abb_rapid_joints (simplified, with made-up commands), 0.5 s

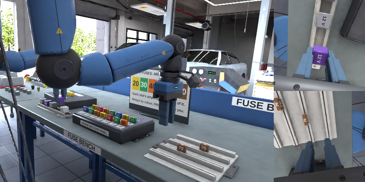R joints 17 -2 110 0 -108 -109, 407 -315 979, 1 -1 -100, -100 -3 -1, 24. L joints 16 -8 110 0 -102 -104, 370 299 944, 0 0 -100, 100 3 0, 29. Torso joints 840. Base. Camera -115 -655 1176, 73 66 -18, 68 -73 5
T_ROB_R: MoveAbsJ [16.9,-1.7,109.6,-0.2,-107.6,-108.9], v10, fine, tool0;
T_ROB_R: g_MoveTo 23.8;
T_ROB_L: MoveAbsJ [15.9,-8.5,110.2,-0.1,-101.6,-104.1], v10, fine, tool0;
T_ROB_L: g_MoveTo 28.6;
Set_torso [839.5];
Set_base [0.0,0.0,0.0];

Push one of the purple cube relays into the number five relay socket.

T_ROB_L: MoveAbsJ [-2.8,-3.8,112.9,0.0,-109.2,-85.3], v300, fine, tool0;
T_ROB_L: g_MoveTo 0.0;
